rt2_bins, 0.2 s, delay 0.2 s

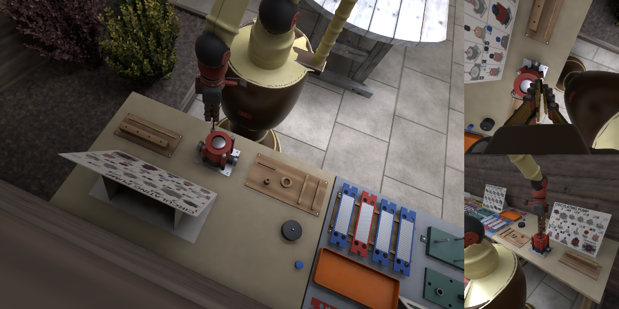R 388 -68 1019, 0 1 -100, -93 -38 -1, 4. Base. Camera 827 124 1756, -41 -9 -91, -39 92 8

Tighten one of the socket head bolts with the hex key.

0 126 129 128 128 128 42 255 128 128 128
